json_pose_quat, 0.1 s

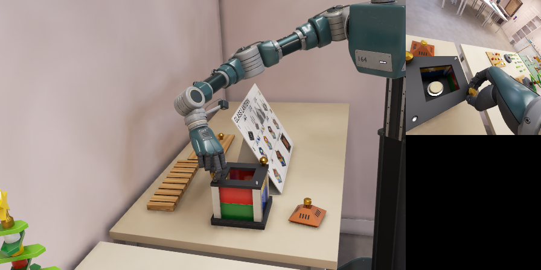R 666 -61 163, 0 0 -100, 11 99 0, 17, tips 15 31 124, 24 63 125, 6 64 125, -10 40 58, -21 40 53. Base. Camera 1222 891 714, -45 -81 -36, -85 51 -9
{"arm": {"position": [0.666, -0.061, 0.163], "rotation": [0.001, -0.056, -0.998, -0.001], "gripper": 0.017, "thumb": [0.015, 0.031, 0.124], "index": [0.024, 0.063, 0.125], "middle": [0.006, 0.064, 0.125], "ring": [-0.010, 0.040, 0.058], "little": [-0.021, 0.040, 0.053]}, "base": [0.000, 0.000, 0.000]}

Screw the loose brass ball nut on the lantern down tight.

{"arm": {"position": [0.665, -0.061, 0.164], "rotation": [0.001, -0.229, -0.973, -0.002], "gripper": 0.002, "thumb": [0.016, 0.052, 0.116], "index": [0.022, 0.055, 0.122], "middle": [0.005, 0.055, 0.121], "ring": [-0.010, 0.041, 0.057], "little": [-0.021, 0.040, 0.052]}}
